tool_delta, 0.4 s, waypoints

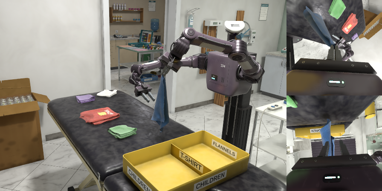R 57 547 1600, 52 45 -73, 81 -1 58, 34. L 121 327 1414, -34 78 53, -82 -52 23, 3. Base. Camera 1576, 0 31 95, 100 -2 0

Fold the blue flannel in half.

R459483567487494494493 L499500499500500500497 B501500500
